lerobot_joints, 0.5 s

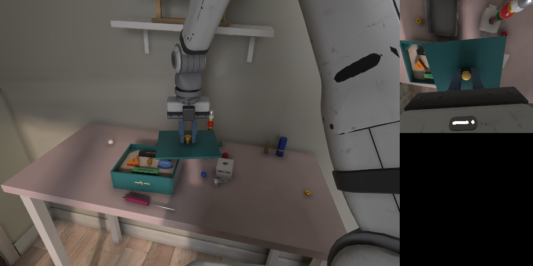R joints -27 33 107 0 40 18, 520 237 131, 0 0 -100, 17 -99 0, 22. Torso joints 510. Base. Camera -28 170 468, 86 5 -50, 8 -100 4
{"j1.pos": -27.3, "j2.pos": 33.3, "j3.pos": 106.6, "j4.pos": -0.2, "j5.pos": 40.2, "j6.pos": 17.6, "grip.pos": 20, "t1.pos": 509.7, "forward.pos": 0.0, "left.pos": 0.0, "turn_left.pos": 0.0}

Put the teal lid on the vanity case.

{"j1.pos": -34.0, "j2.pos": 39.2, "j3.pos": 100.9, "j4.pos": 0.4, "j5.pos": 39.7, "j6.pos": 35.8, "grip.pos": 15, "t1.pos": 509.8, "forward.pos": 0.1, "left.pos": 0.0, "turn_left.pos": 0.0}
